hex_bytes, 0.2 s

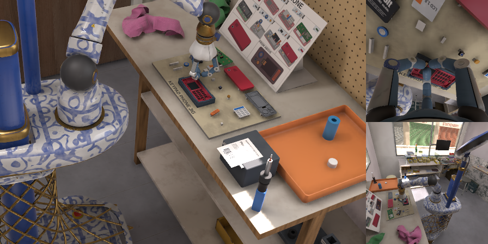R 189 1307 1651, 0 100 0, 47 -1 -88, 9, tips 0 -12 133, 11 6 134, -10 6 134. Base. Camera 1351, 7 68 73, 100 -10 0

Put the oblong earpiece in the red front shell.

6EF7CA81F8008017E8FFF800800800800800800800800800800800800
